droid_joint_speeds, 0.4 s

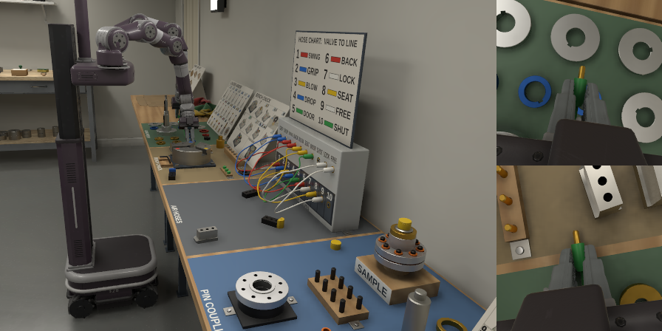R joints -30 76 24 68 135 -37 -17, 402 -101 17, -1 -50 -87, -100 1 0, 14. L joints -7 63 27 87 102 -36 -5, 405 277 76, -1 58 -82, 100 2 -1, 14. Torso joints 917. Base. Camera 48 -2029 550, 31 90 -31, 95 -31 4

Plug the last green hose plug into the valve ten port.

[0.01, -0.40, 0.10, 0.32, -0.10, 0.03, 0.05, 1.00, -0.01, -0.16, -0.01, 0.14, 0.03, 0.00, -0.05, 1.00, 0.000, 0.000, 0.000, 0.000]
